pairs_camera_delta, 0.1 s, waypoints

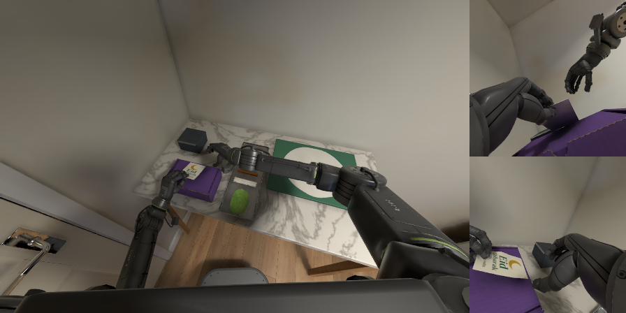R -96 7 650, -55 44 71, -44 -87 20, 48, tips 13 9 105, 17 69 105, 3 70 105, -10 70 102, -23 72 92. L -196 79 630, 49 -38 79, -1 90 44, 0, tips 13 -35 104, 18 -43 105, 4 -45 105, -10 -45 101, -23 -43 91. Base. Head -2 50. Camera 656, 0 -64 -77

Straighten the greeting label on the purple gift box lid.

R: position x=+0 y=+0 z=+0 rotation rx=+0.1 ry=+0.3 rz=+0.4 thumb thumb_x=+0 thumb_y=+0 thumb_z=+0 index index_x=+0 index_y=+1 index_z=+0 middle middle_x=+0 middle_y=+1 middle_z=+0 ring ring_x=+0 ring_y=+0 ring_z=+0 little little_x=+0 little_y=+0 little_z=-1 | L: position x=+0 y=+0 z=+0 rotation rx=-0.9 ry=-0.1 rz=+0.0 thumb thumb_x=+2 thumb_y=-8 thumb_z=-3 index index_x=-2 index_y=+7 index_z=-4 middle middle_x=+0 middle_y=+4 middle_z=-2 ring ring_x=+0 ring_y=+0 ring_z=+0 little little_x=+0 little_y=+0 little_z=+0 | base forward=+0 left=+0 turn_left=+0.0 | head pan=+0.1 tilt=+0.0
